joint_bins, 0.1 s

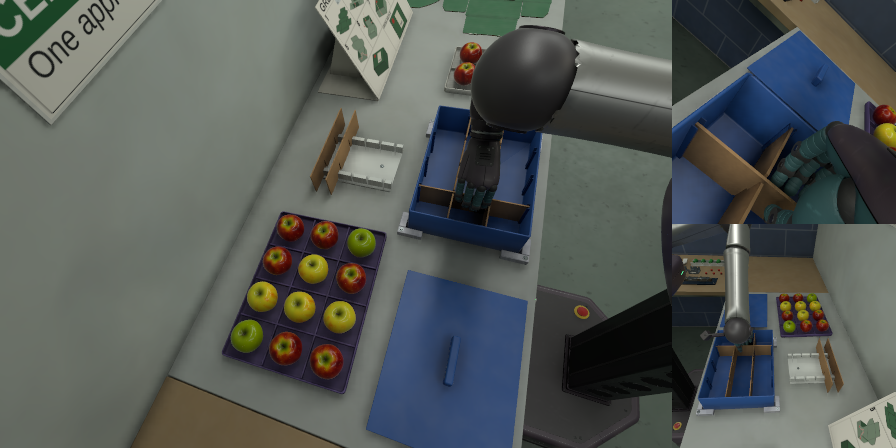R joints -5 80 -50 99 -98 -89 -3, 385 -113 63, -1 5 -100, -12 99 5, 15, tips 15 32 124, 21 62 126, 4 62 125, -12 62 122, -27 65 109. Torso joints 868. Base. Camera 451 376 770, 27 -42 -87, -94 -33 -13

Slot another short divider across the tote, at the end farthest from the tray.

127 122 125 132 128 126 134 41 128 128 128 128 128 128 128 128 128 128 128 128 128 128 128 128 128 128 128
